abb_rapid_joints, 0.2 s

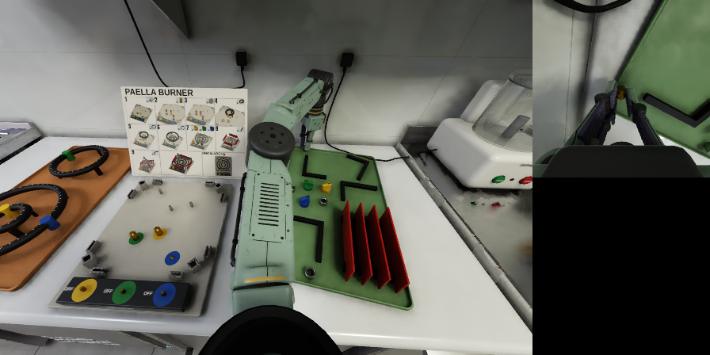R joints -8 103 99 38 -101 -92 43, 928 -124 38, 8 2 -100, -95 -30 -8, 14. Torso joints 615. Base. Head 3 43. Camera 239 4 488, 73 4 -68, 5 -100 0
MoveAbsJ [-8.3,102.5,98.5,38.0,-101.1,-91.5,43.2], vmax, fine, tool0;
g_MoveTo 13.6;
Set_torso [615.1];
Set_base [0.0,0.0,0.0];
Set_head [3.0,43.0];

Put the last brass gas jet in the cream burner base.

MoveAbsJ [-8.3,103.3,97.9,37.6,-101.1,-92.6,43.4], vmax, fine, tool0;
g_MoveTo 0.0;
Set_base [-0.1,0.2,0.0];
Set_head [3.1,42.9];
